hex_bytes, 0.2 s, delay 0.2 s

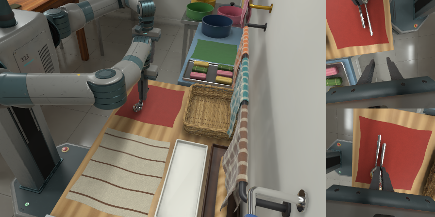R -71 740 907, 0 100 -1, 97 0 -24, 7. L -64 679 1138, 0 100 -1, -97 0 25, 43. Base. Camera 1616, 2 67 75, 100 -3 0

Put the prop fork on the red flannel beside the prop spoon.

8667C6829800800800FF3800800800800800800AA0800800800
